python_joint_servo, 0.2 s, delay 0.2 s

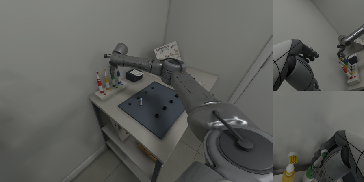R joints 74 50 -65 70 60 -57 63, 875 -293 157, 10 22 -97, 96 -29 3, 9, tips 16 34 134, 26 61 136, 7 58 133, -11 47 60. L joints 41 31 24 133 79 -93 3, 561 226 369, 42 -51 -75, -44 61 -66, 104, tips 9 10 133, 25 -112 135, 6 -113 135, -11 -113 131. Torso joints 686. Base. Head -32 37. Camera 130 -46 559, 67 -42 -61, -53 -85 0
right.servo_j([1.284, 0.869, -1.136, 1.227, 1.043, -1.001, 1.100])
right.gripper.move(0.009)
right.move_thumb(0.016, 0.034, 0.134)
right.move_index(0.026, 0.061, 0.136)
right.move_middle(0.007, 0.058, 0.133)
right.move_ring(-0.011, 0.047, 0.060)
left.servo_j([0.717, 0.535, 0.411, 2.328, 1.384, -1.622, 0.056])
left.gripper.move(0.104)
left.move_thumb(0.009, 0.010, 0.133)
left.move_index(0.025, -0.112, 0.135)
left.move_middle(0.006, -0.113, 0.135)
left.move_ring(-0.011, -0.113, 0.131)
torso.move(0.686)
base.move(0.000, 0.000, 0.000)
head.move(-0.560, 0.647)

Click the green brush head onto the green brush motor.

right.servo_j([1.283, 0.870, -1.136, 1.228, 1.042, -1.000, 1.101])
right.gripper.move(0.031)
right.move_thumb(0.015, 0.028, 0.134)
right.move_index(0.025, 0.074, 0.135)
right.move_middle(0.007, 0.074, 0.135)
right.move_ring(-0.011, 0.044, 0.070)
head.move(-0.559, 0.647)
